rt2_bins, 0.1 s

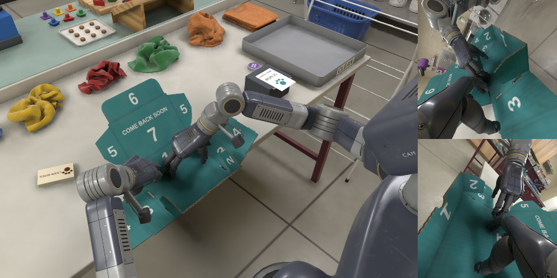R 543 -18 817, 14 -3 -99, 32 95 1, 82, tips 13 -1 124, 23 95 125, 7 96 126, -10 41 65, -21 40 58. L 565 126 829, 38 -4 -93, -7 100 -7, 74, tips 15 -2 124, 24 -91 126, 7 -92 125, -10 -40 66, -21 -39 60. Base. Camera 37 407 1555, 51 -51 -69, -71 -71 0

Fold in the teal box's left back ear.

0 128 128 128 128 128 128 39 128 128 128 128 128 128 128 128 128 128 128 128 128 128 128 127 129 128 128 128 128 57 128 128 128 128 128 128 128 128 128 128 128 128 128 128 128 128 128 128
